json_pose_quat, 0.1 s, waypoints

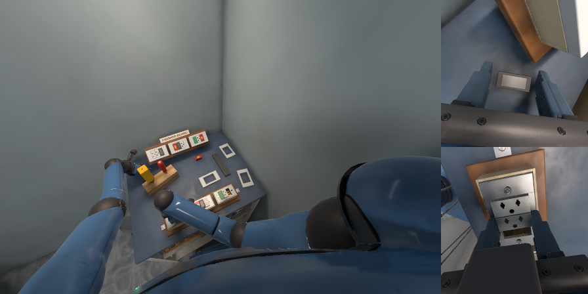R 353 128 65, 0 0 -100, 99 17 0, 46. L 705 299 34, 37 -34 -87, -68 -74 0, 60. Base. Camera 104 -21 850, 60 -18 -78, -28 -96 0
{"right": {"position": [0.353, 0.128, 0.065], "rotation": [0.001, 0.645, 0.764, 0.001], "gripper": 0.046}, "left": {"position": [0.705, 0.299, 0.034], "rotation": [0.092, 0.900, -0.351, 0.242], "gripper": 0.060}, "base": [0.000, 0.000, 0.000]}

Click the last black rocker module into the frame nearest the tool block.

{"right": {"position": [0.352, 0.128, 0.068], "rotation": [-0.001, 0.645, 0.764, 0.001], "gripper": 0.058}, "left": {"position": [0.705, 0.298, 0.035], "rotation": [0.095, 0.900, -0.351, 0.242], "gripper": 0.040}}
